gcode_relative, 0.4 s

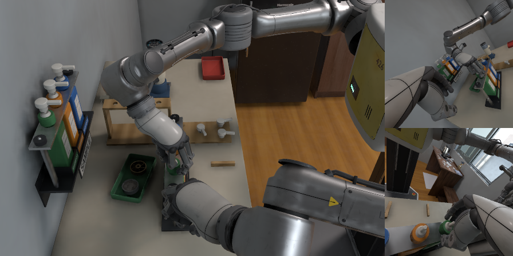R 620 167 970, -1 0 -100, -79 61 1, 37, tips 14 24 134, 25 77 136, 6 77 136, -11 44 71. L 588 393 1063, 30 -30 -91, -64 64 -42, 30, tips 15 -28 134, 26 -73 135, 7 -74 135, -11 -43 71. Base. Camera 575 807 1638, 0 -75 -66, -100 2 -2

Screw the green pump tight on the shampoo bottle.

T1 G91 G1 X0.7 Y0.4 Z0.7 A0.2 B0.3 C-7.0 S13.0
T1 M100 (thumb) 1.1 7.7 -0.2
T1 M100 (index) 0.0 -5.7 0.0
T1 M100 (middle) 0.1 -5.0 0.1
T2 G91 G1 X0.0 Y0.0 Z0.0 A0.0 B0.0 C0.0 S30.1
